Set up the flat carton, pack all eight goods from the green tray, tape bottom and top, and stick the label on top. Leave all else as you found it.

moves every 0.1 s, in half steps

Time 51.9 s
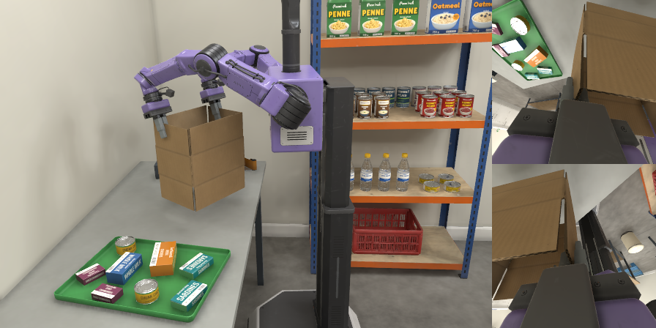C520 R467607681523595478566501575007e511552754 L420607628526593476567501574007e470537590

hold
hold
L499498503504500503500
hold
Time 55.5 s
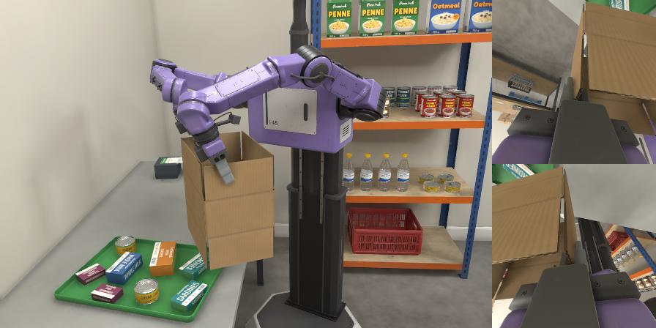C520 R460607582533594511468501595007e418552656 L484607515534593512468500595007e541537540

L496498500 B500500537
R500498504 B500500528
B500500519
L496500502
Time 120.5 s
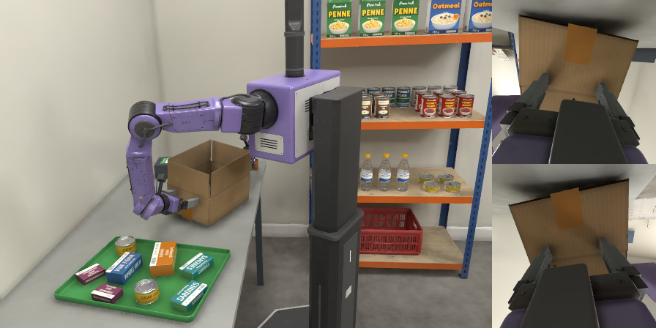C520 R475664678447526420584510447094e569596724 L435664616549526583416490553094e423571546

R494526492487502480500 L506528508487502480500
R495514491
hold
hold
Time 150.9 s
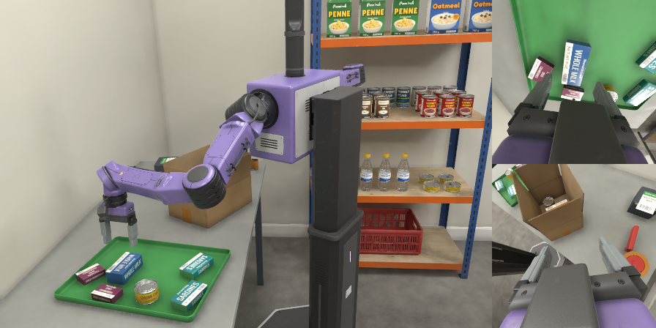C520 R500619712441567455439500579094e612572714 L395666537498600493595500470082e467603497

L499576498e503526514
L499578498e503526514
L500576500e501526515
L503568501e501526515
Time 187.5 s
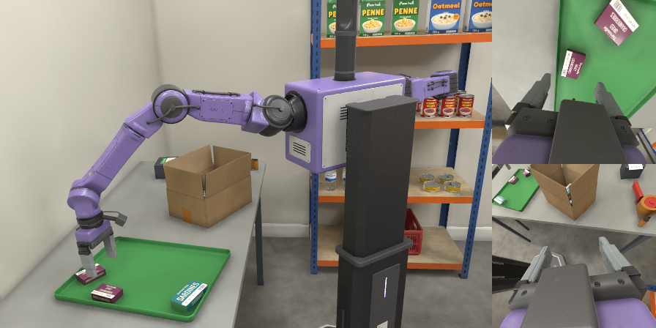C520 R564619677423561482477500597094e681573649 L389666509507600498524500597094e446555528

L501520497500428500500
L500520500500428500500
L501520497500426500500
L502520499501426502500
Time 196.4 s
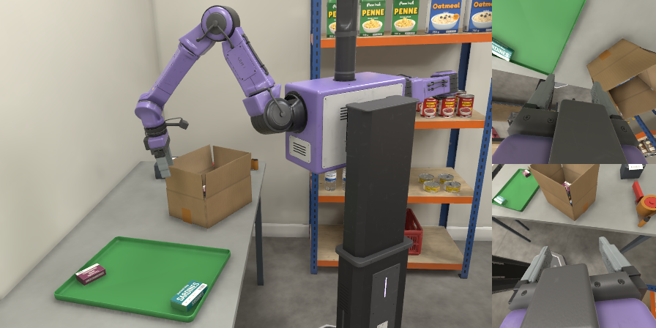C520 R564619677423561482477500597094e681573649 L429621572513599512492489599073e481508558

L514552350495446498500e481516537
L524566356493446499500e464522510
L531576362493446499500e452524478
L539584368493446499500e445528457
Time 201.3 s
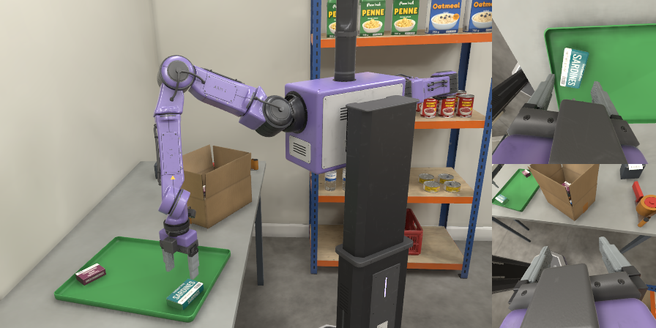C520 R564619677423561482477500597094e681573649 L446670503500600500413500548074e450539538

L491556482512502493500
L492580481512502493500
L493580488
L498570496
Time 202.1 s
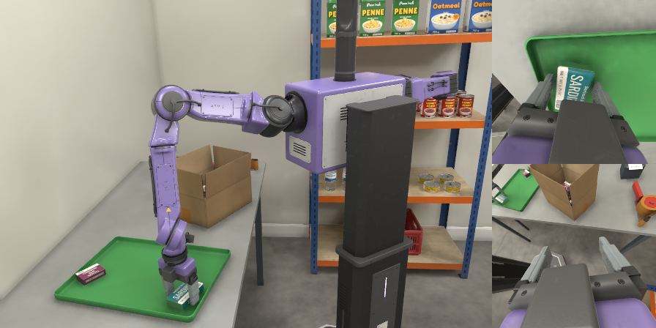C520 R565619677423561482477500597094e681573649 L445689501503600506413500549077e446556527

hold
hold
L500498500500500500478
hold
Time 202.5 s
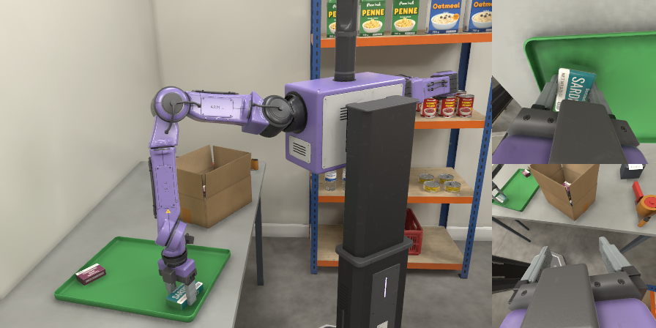C520 R564619677423561482477500597094e681573649 L445690501503600506413500549057e446556527

hold
L500500500
L500498500500500500496
L500488500
L500474500
L500452500
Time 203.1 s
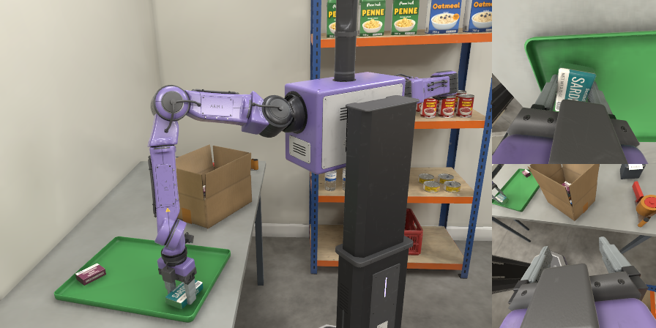C520 R564619677423561482477500597094e681573649 L445688501503600506413500549058e446555527

L500438500
L503448501
L503470501
hold
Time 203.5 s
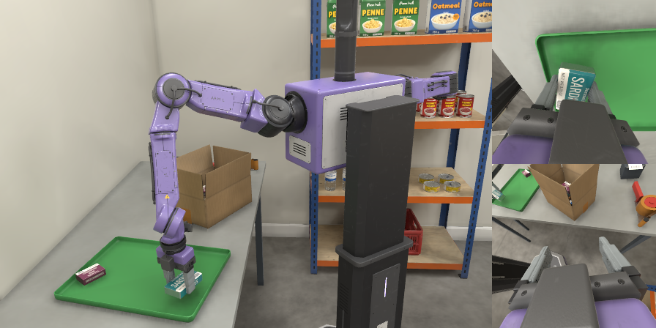C520 R565619677423561482477500597094e681573649 L445680501503600506413500549058e447549532

hold
hold
L480472547509498495500
L459446594518496491500
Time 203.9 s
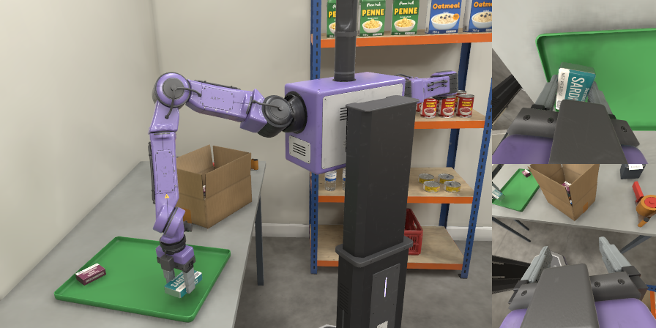C520 R564619676423561482477500597094e681573649 L444679502504600507413500549058e447548533

L441422633522494486500
L440420643525494482500
L442418646526496484500e519452583
L445418644527500486500
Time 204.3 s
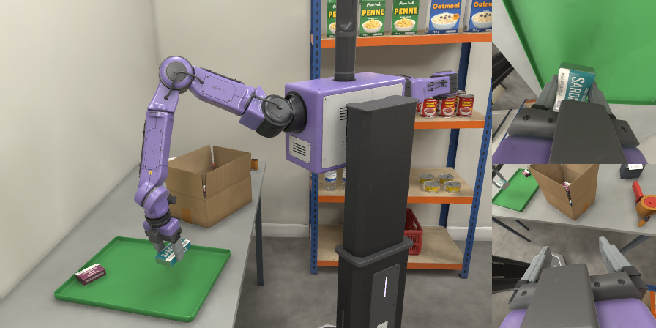C520 R564619677423561482477500597094e681573649 L434666525512597521411501546058e449539547

L454416644524506490500
L462414647522512491500
L474414652520520494500
L483412652517526498500
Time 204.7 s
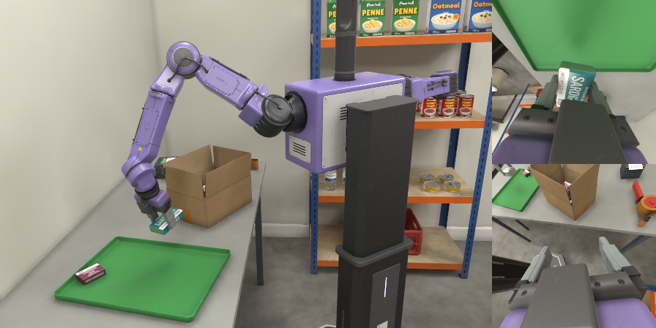C520 R564619676423561482477500597094e681573649 L428652550519593532414500551058e455530558

L494414650517534502500e555448552
L503414648514540506500
L512416647515544510500
L520416648513548511500
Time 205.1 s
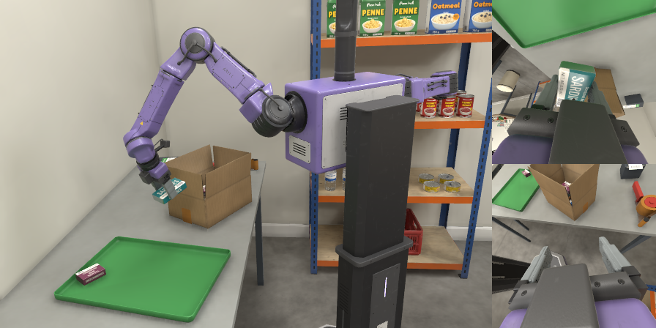C520 R564619677423561482477500597094e681573649 L427639572523591534425494566058e465521567

L524418648512552514500
L528420648510554515500
L531426649509556518500e565474545
L536434649507560517500e560484550
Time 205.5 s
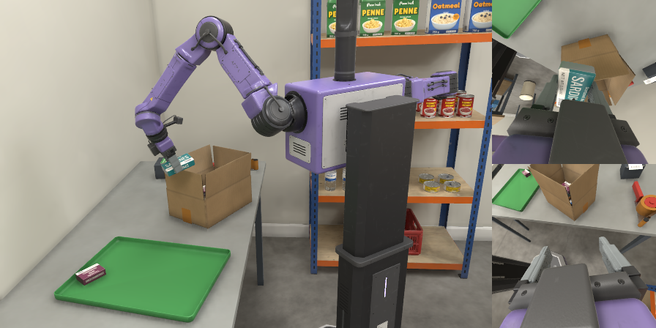C520 R564619677423561482477500597094e681573649 L432624601526591532453483587058e477515573

L543448649503564519500e558496558
L550464650501566520500e553506562
L558484648498568522500
L564502643494570523500
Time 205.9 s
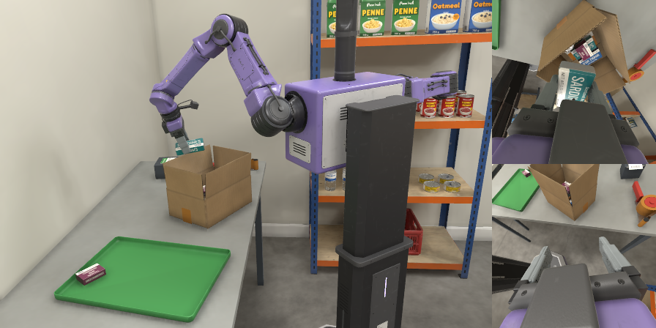C520 R564619677423561482477500597094e681573649 L440617626526594522492479597058e487515584

L569522635491572525500
L573536629487570527500
L574550624485570526500
L571564616485566526500e537566573
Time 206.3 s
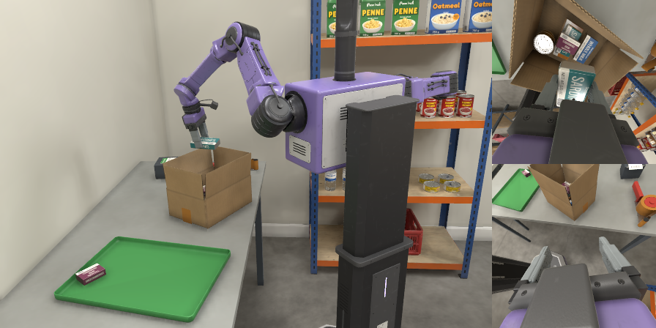C520 R564619677423562482477500597094e681573649 L451621646518598508530487594058e496523598

L558592596487556523500e510574562
L542622571493540517500e482580552
L521648539496522509500e471590547
L507662517
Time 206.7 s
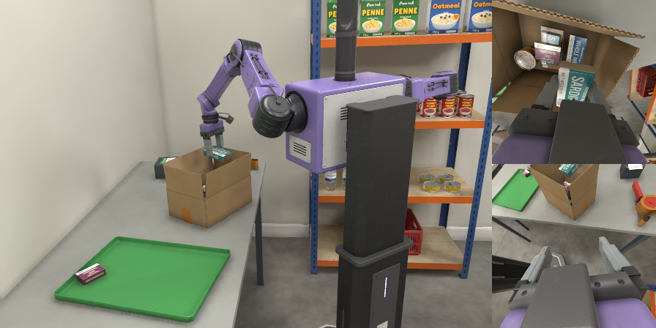C520 R565619677423561482477500597094e681573649 L462641663506600495560500580058e496536609

L498668501
L496664497
L495634496
L496600497
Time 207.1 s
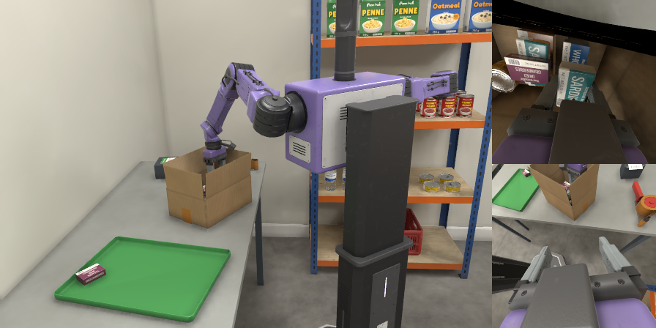C520 R564619677423561482477500597094e681573649 L462668663506600495561501579058e491555615

L495562496
L495542496
L496524497
L499514498500500500510
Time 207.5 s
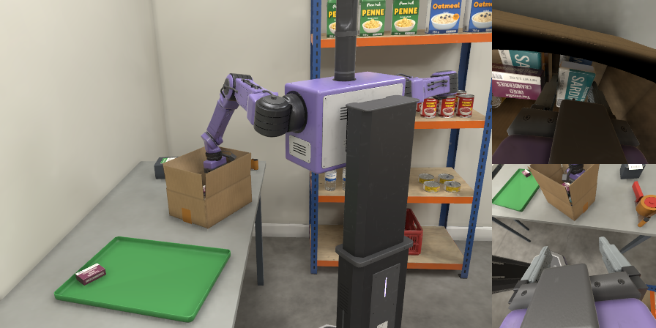C520 R564619677423561482477500597094e681573649 L462677663506600496561500579058e489563615

L499510498501500502508
hold
hold
hold
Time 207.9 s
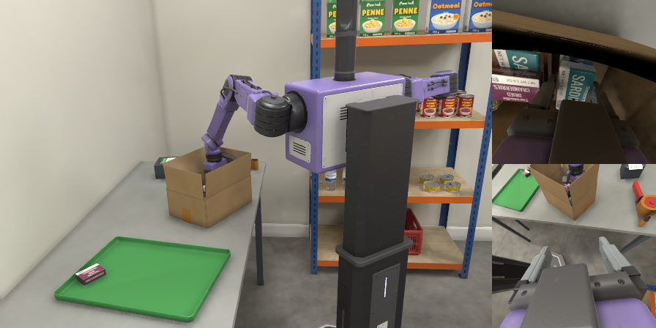C520 R564619677423561482477500597094e681573649 L462678663505600496561500579066e490563616

hold
hold
L500446500
L500392500
R502500499501500497500 L500344500
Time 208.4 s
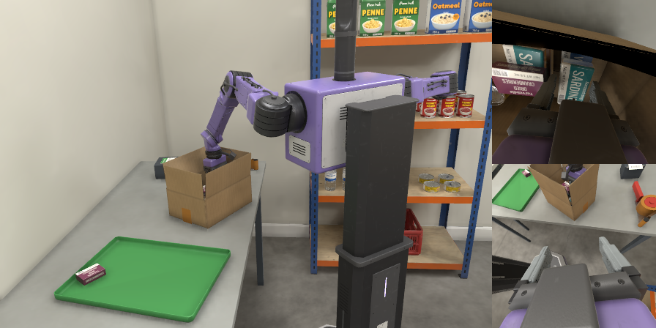C520 R564619677423561482477500597094e681573649 L461671663505600496561500579066e490557615

L503336496e528384472
L503334496
L498340492
R498500501501500497500 L486356465499502498500
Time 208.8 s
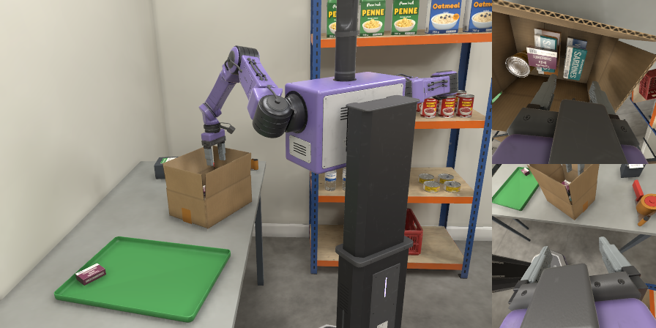C520 R565619677424562483477500597094e681573649 L462647663505600497561500579066e495538609

R499500498 L472380429
L455418390499504498500
R500498496501500497500 L446450363499504498522
L441474350498504496500
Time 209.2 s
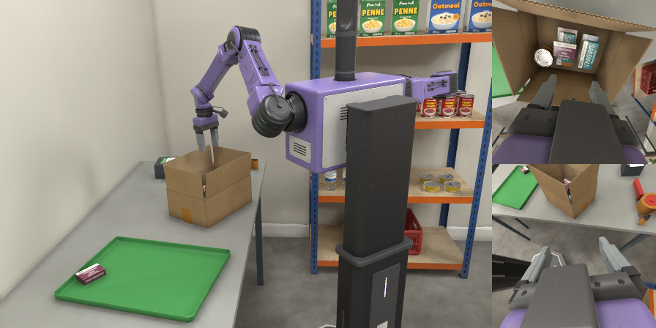C520 R565619676425563483477500597094e681573649 L455627648505600497562499578068e495522597

R500500500 L439484347498504496500e476448429
L436490349497506499500e471460432
R500502500501500497500 L434496349497506499500e467468434
R500500500 L430506351497508499500
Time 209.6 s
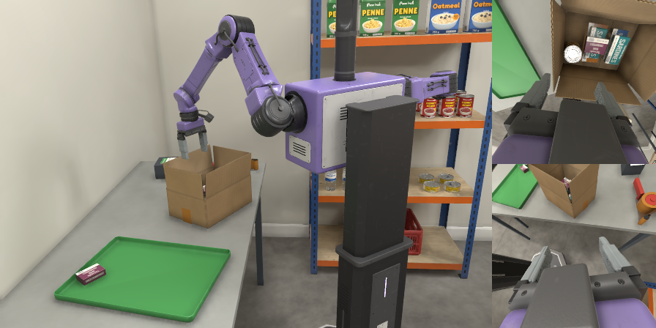C520 R565619676425564483477500597094e681573649 L445625626506600496564499577088e490514585

L427518353499508498500
L421532359500510500500
R500500500501500497500 L418544362498510501500
L416554370498512501500
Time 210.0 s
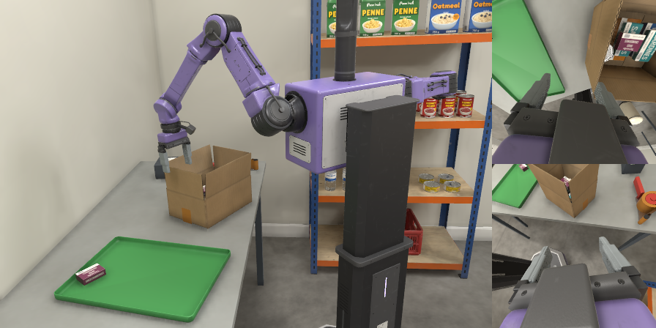C520 R565619676426565483477500597094e680573649 L431629599506600496569498573088e479514574

L414562376498512501500
R500500500499500498500 L410572382498512501500
L410578385499512503500
R499500498501500497500 L406582387499514503500
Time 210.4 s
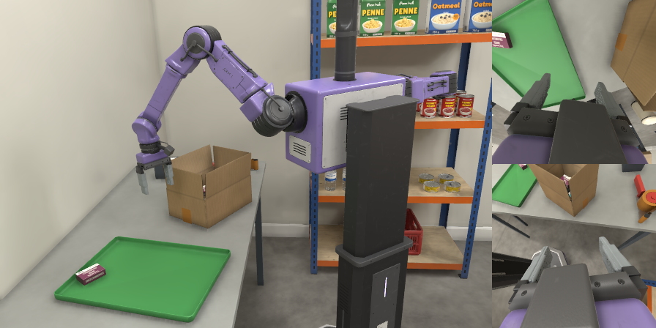C520 R565619676427566483477500597094e680573650 L416641579506600495574499568088e464522566

R500500500 L407584389499514503500
R500500500501500497500 L408584390499514503500
L408584390499514503500
R500500500 L412582393499514503500
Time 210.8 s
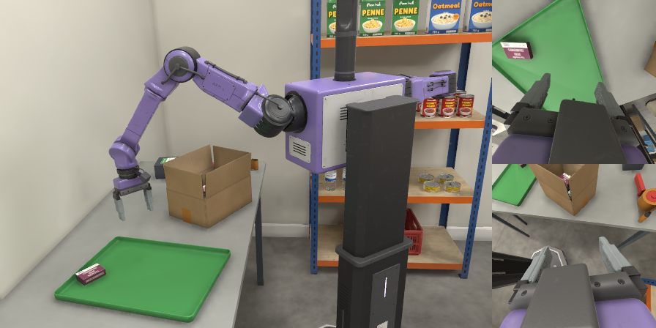C520 R565619676428567483477500597094e680573650 L400655561505600495579499561088e451536556

R502500499501500497500 L418576401499512503500
L441554427
L464530458499504503500
L486510482
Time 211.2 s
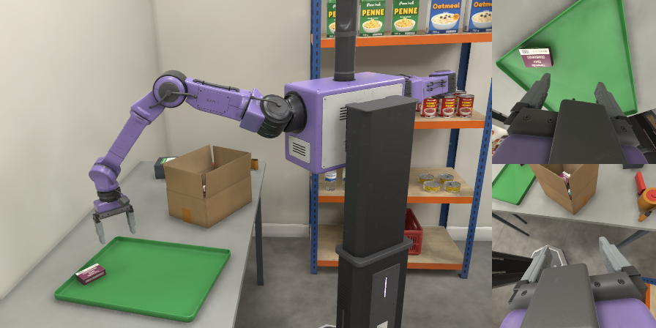C520 R565619676429568484477500597094e680573650 L389665547505600495582499557088e444549548

hold
L500500500
hold
hold
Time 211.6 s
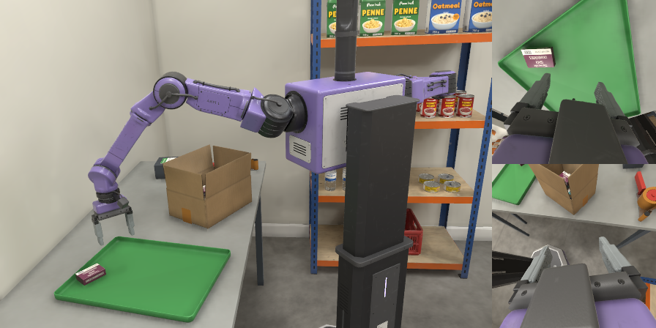C520 R565619676428568483477500597094e680573650 L388665547504600494582500557088e444550547

hold
hold
B501500505
B506500518
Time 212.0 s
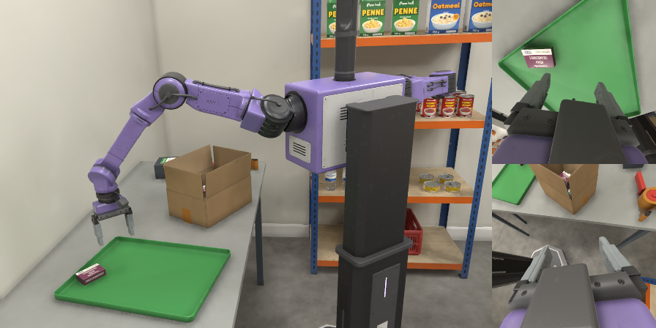C520 R565619676429568483477500597094e680573650 L388665546504600494582500557088e444550547

R498500501 L501500497 B512500536
B517501551
R490502503 L495504498 B519501557
B520501559
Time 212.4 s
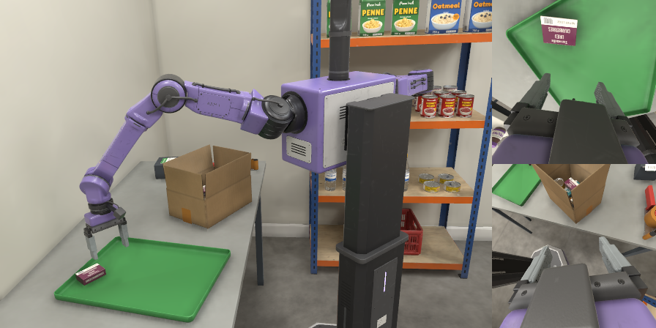C520 R548619678431568475466500594094e663573669 L389665528504600495575500566088e444550533

B519501553
B515500543
L503498501 B509500527
R504500500 B505500510
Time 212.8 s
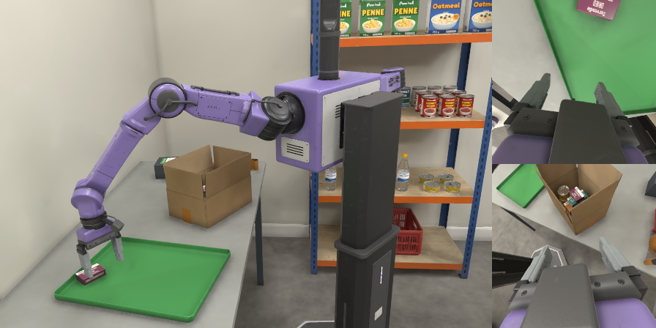C520 R526619679436568465452500588094e645573685 L391666506505600495564500577088e445550522

R506498499 L502498504 B512500501
B527500497
B544500493
B555499486
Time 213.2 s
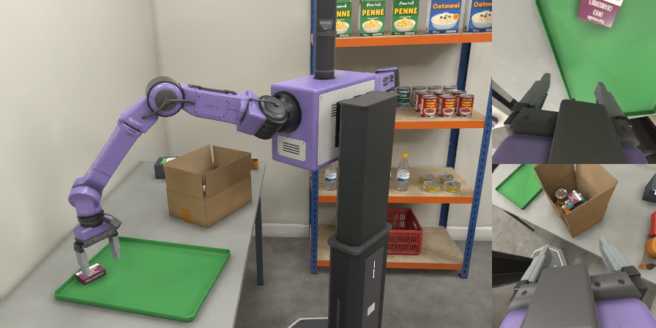C520 R521618684435568465451499587094e637573692 L387665510504600496563500577088e439550528

B558498484
R498504505 B554498486
B543498489
B527498493
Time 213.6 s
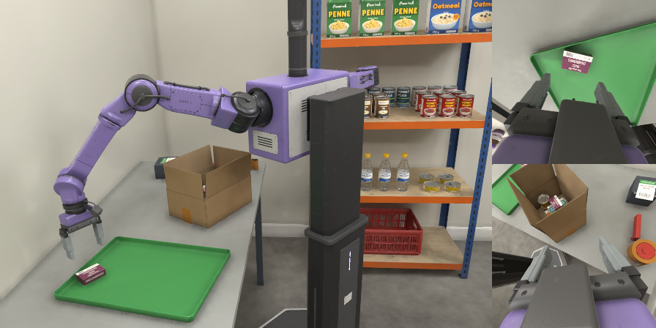C520 R507620701435568465453500588094e625573706 L370666531505600495565500576088e423550547

hold
hold
hold
hold
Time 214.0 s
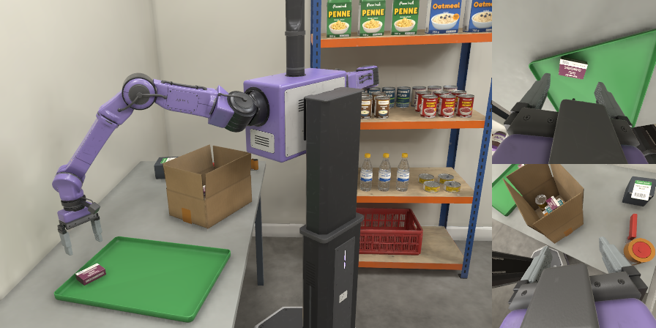C520 R507619704435568467454500589094e625573706 L367665536505600495566500575088e421550550

hold
hold
hold
hold
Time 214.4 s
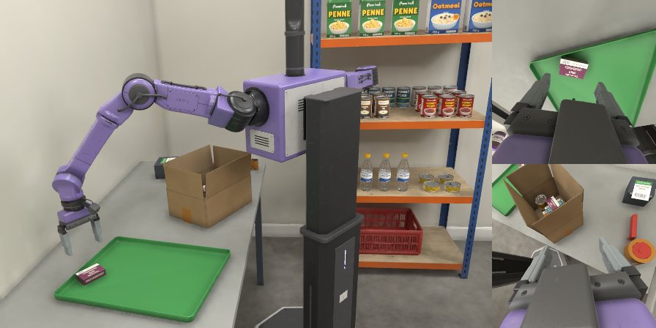C520 R506619704435568466454500589094e625573707 L367666535505600495566500575088e421550550

hold
hold
hold
L504522498500502500504 B500500500
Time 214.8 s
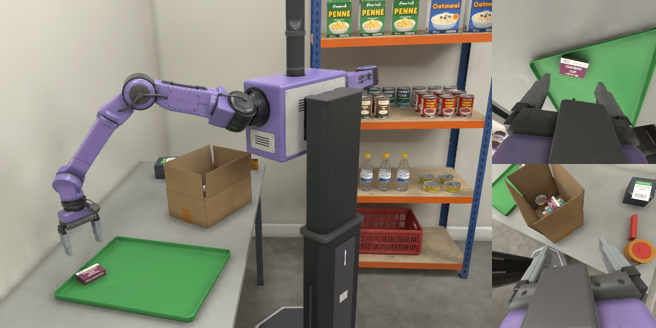C520 R507619704435568466454500589094e624573707 L367666535505600495566500575088e421550550

L508546494500504500500
L512566489
L511570490500504500500
L508574494
